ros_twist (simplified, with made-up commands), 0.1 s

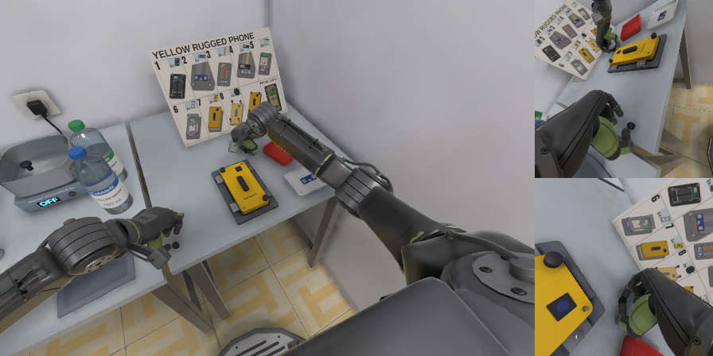R 660 -198 1, 9 -20 -98, 91 42 0, 3, tips 18 33 107, 19 58 109, 7 45 63, -10 43 56, -22 42 51. L 410 77 23, 1 -1 -100, -78 62 -1, 14, tips 17 -27 107, 17 -68 108, 6 -43 74, -10 -40 66, -21 -39 59. Base. Head -23 49. Camera 94 -30 537, 60 -26 -76, -39 -92 0

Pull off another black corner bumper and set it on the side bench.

right_twist: {linear: {x: 0.000, y: 0.000, z: 0.000}, angular: {x: 0.00, y: 0.00, z: 0.00}}
right_gripper: {position: 0.007}
right_thumb: {thumb_x: 0.001, thumb_y: -0.030, thumb_z: 0.010}
right_index: {index_x: 0.000, index_y: 0.021, index_z: 0.000}
right_middle: {middle_x: 0.000, middle_y: 0.000, middle_z: 0.000}
right_ring: {ring_x: 0.000, ring_y: 0.000, ring_z: 0.000}
right_little: {little_x: 0.000, little_y: 0.000, little_z: 0.000}
left_twist: {linear: {x: 0.000, y: 0.000, z: 0.000}, angular: {x: 0.00, y: 0.00, z: 0.00}}
left_gripper: {position: 0.014}
left_thumb: {thumb_x: 0.000, thumb_y: 0.000, thumb_z: 0.000}
left_index: {index_x: 0.000, index_y: 0.000, index_z: 0.000}
left_middle: {middle_x: 0.000, middle_y: 0.000, middle_z: 0.000}
left_ring: {ring_x: 0.000, ring_y: 0.000, ring_z: 0.000}
left_little: {little_x: 0.000, little_y: 0.000, little_z: 0.000}
cmd_vel: {linear: {x: 0.000, y: 0.000}, angular: {z: 0.00}}
head: {pan: 0.00, tilt: 0.00}
